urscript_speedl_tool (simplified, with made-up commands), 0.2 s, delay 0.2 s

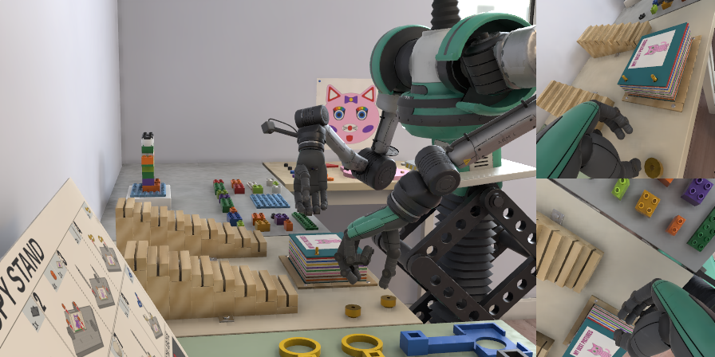R 84 287 1338, 1 41 -91, -6 91 40, 14, tips 15 33 124, 21 61 125, 4 62 125, -13 62 121, -28 64 110. L 173 343 1010, -1 100 1, 86 1 -51, 35, tips 15 -22 125, 24 -72 125, 6 -72 125, -10 -40 66, -21 -39 59. Base. Camera 391, 0 17 98, 100 -1 0

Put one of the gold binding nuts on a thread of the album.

right: speedl(in_tool([-0.001, -0.001, -0.001, 0.00, 0.00, 0.00]), a=5)
right: rq_move(219)
right: set_thumb([0.000, 0.000, 0.000])
right: set_index([0.000, 0.000, 0.000])
right: set_middle([0.000, 0.000, 0.000])
right: set_ring([0.000, 0.000, 0.000])
right: set_little([0.000, 0.000, 0.000])
left: speedl(in_tool([0.001, 0.013, 0.001, 0.00, 0.00, 0.00]), a=5)
left: rq_move(163)
left: set_thumb([0.000, 0.000, 0.000])
left: set_index([0.000, 0.000, 0.000])
left: set_middle([0.000, 0.000, 0.000])
left: set_ring([0.000, 0.000, 0.000])
left: set_little([0.000, 0.000, 0.000])
set_base([0.000, 0.000, 0.00])
